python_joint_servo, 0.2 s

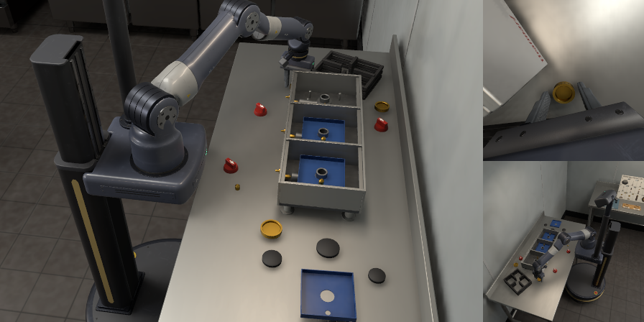R joints -57 74 39 0 67 -19, 412 538 21, 0 0 -100, -97 25 0, 56. Torso joints 580. Base. Camera 461 -1056 1095, -11 73 -67, 99 15 0
arm.servo_j([-0.991, 1.292, 0.678, -0.001, 1.165, -0.325])
arm.gripper.move(0.056)
torso.move(0.580)
base.move(0.000, 0.000, 0.000)

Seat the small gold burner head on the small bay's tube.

arm.servo_j([-0.991, 1.291, 0.678, -0.001, 1.166, -0.325])
arm.gripper.move(0.018)
